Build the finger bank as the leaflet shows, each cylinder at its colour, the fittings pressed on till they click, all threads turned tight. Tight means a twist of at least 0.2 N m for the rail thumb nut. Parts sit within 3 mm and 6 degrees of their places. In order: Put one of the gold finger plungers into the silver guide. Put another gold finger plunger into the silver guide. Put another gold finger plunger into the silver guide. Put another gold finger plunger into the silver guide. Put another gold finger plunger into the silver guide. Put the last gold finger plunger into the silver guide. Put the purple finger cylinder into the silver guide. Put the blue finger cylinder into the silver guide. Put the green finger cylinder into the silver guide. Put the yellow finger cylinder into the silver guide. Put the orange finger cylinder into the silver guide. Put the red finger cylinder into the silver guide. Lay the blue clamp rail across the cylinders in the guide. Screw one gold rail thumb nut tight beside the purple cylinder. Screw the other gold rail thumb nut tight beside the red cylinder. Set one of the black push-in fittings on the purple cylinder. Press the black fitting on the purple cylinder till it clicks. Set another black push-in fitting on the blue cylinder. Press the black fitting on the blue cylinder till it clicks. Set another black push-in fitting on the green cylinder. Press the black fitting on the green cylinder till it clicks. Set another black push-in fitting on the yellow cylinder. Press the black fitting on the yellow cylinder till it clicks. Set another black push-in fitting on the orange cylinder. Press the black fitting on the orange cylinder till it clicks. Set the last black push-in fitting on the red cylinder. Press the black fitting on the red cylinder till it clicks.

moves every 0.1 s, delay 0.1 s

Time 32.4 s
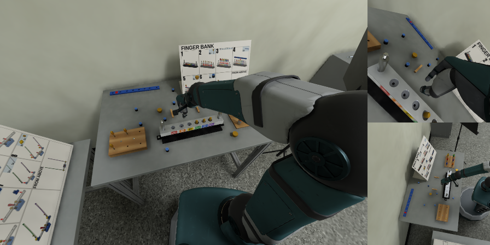C553 R491631360501600500458501591008t515530625i515564626m506543573e536533267 E505553

R446500501500490501500
R446501496500490501500
R446502492500490501500
R447502489500490501500
R447502486501489501500
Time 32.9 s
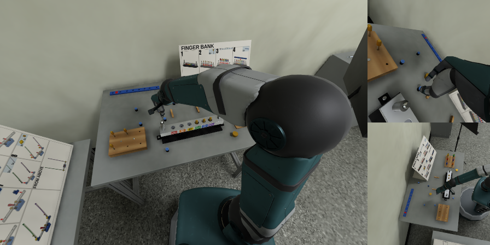C553 R464631359501600499442501582008t515530625i515564626m506543574e527536276 E505553

R449502482501489501500
R450503479500490501500
R452504475500490501500
R454506473500490501500
R460510474500492501500
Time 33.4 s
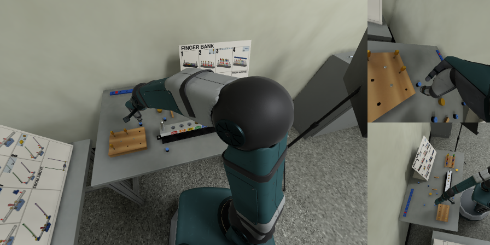C553 R438633350500600500428500569008t515530625i515564626m506543574e517540278 E505553

R467515478500493500500
R481519486500496500500
R493518494
R499511497
hold
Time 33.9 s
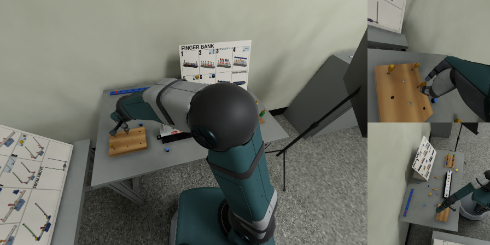C553 R427641343500600500422500563008t515530625i515564626m506543574e510543280 E505553

R499501499500500500500
hold
R500500500t500505500i501494500
hold
Rt500505500i501494500
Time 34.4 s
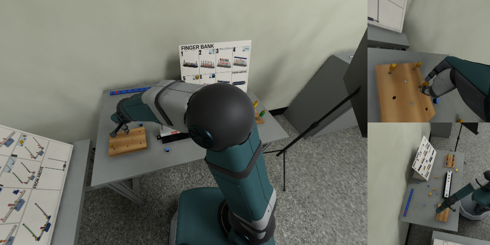C553 R427641342500600500422500563004t515533625i516561626m506543574e510543280 E505553

Rt500505500i500494500
Rt500503499i500496499
Rt501508497i501491496m500500498
Rt501513495i502487494m500500497
Rt501514495m500500497
